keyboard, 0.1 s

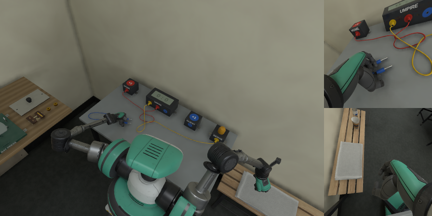R 638 1101 420, 4 91 40, 46 34 -82, 12, tips 17 28 106, 17 66 108, 7 44 74, -10 40 66, -21 39 60. L -198 1219 896, 26 96 3, -11 6 -99, 12, tips 18 -28 107, 17 -67 108, 7 -43 74, -10 -40 66, -21 -39 60. Base. Camera 1230, 5 75 65, 100 -7 0

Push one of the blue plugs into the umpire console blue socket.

R> x1 L> d1 f3 x4 thumb 0 -4 -2 index 0 4 -3 middle 0 0 -1 ring 0 0 -1 little 0 0 -1
